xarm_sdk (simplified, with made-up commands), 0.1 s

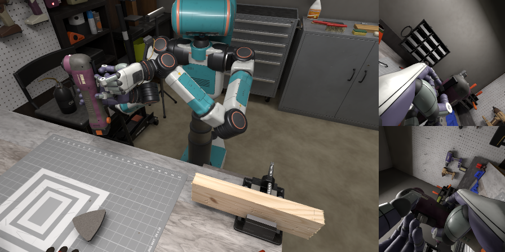R 593 -189 271, 94 3 34, 3 -100 1, 44, tips 14 18 122, 20 79 123, 4 74 123, -13 74 119, -28 93 103. L 573 -165 331, 37 -93 2, -93 -37 -2, 9, tips 17 -27 104, 18 -67 106, 6 -36 87, -8 -31 78, -18 -32 70. Camera 1033 294 634, -72 -26 -64, -35 94 1
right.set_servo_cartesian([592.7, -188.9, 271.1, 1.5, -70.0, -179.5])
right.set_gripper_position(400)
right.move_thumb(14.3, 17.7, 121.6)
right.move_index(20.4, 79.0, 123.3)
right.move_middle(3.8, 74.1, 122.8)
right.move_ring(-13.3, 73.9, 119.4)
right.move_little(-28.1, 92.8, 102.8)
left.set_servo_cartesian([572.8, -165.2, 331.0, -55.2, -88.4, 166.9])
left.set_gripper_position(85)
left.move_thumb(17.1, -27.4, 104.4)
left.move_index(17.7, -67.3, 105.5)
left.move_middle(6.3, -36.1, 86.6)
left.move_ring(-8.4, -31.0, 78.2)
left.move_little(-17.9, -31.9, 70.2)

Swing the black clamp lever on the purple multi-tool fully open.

right.set_servo_cartesian([592.5, -188.6, 273.6, 1.8, -70.0, -179.8])
right.set_gripper_position(267)
right.move_thumb(19.7, 51.7, 110.5)
right.move_index(20.5, 64.2, 122.1)
right.move_middle(4.1, 58.4, 117.9)
right.move_ring(-13.2, 69.8, 118.7)
right.move_little(-28.0, 92.8, 102.8)
left.set_servo_cartesian([573.3, -167.1, 331.3, -45.5, -88.3, 157.1])
left.set_gripper_position(84)
left.move_thumb(17.5, -28.0, 104.9)
left.move_index(17.5, -67.5, 105.6)
left.move_middle(6.2, -36.2, 86.6)
left.move_ring(-8.4, -30.9, 77.1)
left.move_little(-17.6, -32.1, 70.7)
